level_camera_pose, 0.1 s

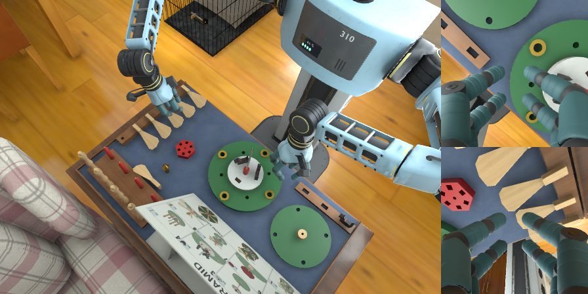R -126 765 510, 29 95 8, -27 0 96, 16, tips 19 -17 131, 19 16 131, -19 17 131, -19 -17 131. L 209 775 302, -2 98 -21, -100 -3 -5, 20, tips 19 18 131, 19 -18 131, -19 -18 131, -19 17 131. Base. Camera 884, 2 90 44, 100 -3 0
R469691377529595508473500596016t500500500i500500500m500500500r500500500 L552694326498598479400497495020t500500500i500500500m500500500r500500500 B500500500

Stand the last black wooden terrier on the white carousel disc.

R468691377529595508473500596017m500499500 L566695317507598481406500465020m500501500
